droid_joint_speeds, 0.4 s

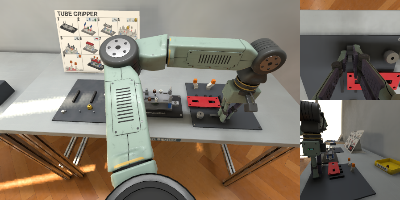R joints -19 107 82 113 71 90 87, 563 -284 889, 0 0 -100, 4 100 0, 11. Torso joints 591. Base. Camera 236 1 1320, 68 1 -73, 1 -100 0

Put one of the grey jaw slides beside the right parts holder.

[0.00, 0.00, 0.01, 0.00, 0.00, 0.00, 0.00, 0.81, 0.000, 0.000, 0.000, 0.000]
